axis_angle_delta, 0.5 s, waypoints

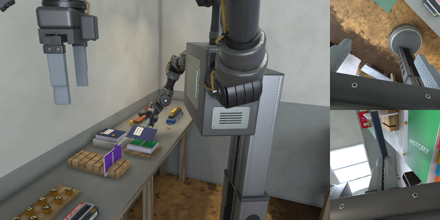R 303 -451 129, 33 90 -29, -2 -30 -96, 1. L 426 444 574, 0 0 -100, 0 -100 0, 110. Base. Camera 307 857 668, -8 -95 -31, -100 8 2

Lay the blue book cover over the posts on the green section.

right position: -0.8 -0.2 -4.4; rotation: 0.72 0.18 -0.67 9.2; gripper: 0.0
left position: 0.0 0.0 0.0
base: 0.0 0.0 0.0
